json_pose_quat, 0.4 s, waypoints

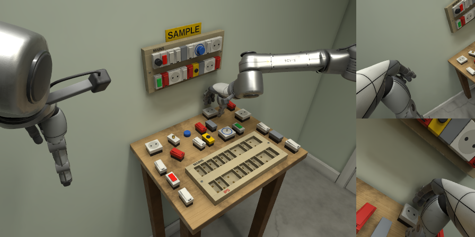R 733 -197 56, 25 -1 -97, 97 -6 25, 59, tips 12 13 134, 25 88 135, 6 88 135, -11 89 131. L 502 364 315, 0 0 -100, -100 0 0, 104, tips 9 10 133, 25 -112 135, 6 -113 135, -11 -113 131. Base. Camera 140 355 605, 67 -43 -60, -56 -83 -2
{"right": {"position": [0.733, -0.197, 0.056], "rotation": [0.089, 0.723, 0.679, 0.086], "gripper": 0.059, "thumb": [0.012, 0.013, 0.134], "index": [0.025, 0.088, 0.135], "middle": [0.006, 0.088, 0.135], "ring": [-0.011, 0.089, 0.131]}, "left": {"position": [0.502, 0.364, 0.315], "rotation": [0.001, 0.707, -0.707, 0.000], "gripper": 0.104, "thumb": [0.009, 0.010, 0.133], "index": [0.025, -0.112, 0.135], "middle": [0.006, -0.113, 0.135], "ring": [-0.011, -0.113, 0.131]}, "base": [0.000, 0.000, 0.000]}

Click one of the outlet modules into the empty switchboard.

{"right": {"position": [0.734, -0.198, 0.035], "rotation": [0.089, 0.726, 0.676, 0.085]}}
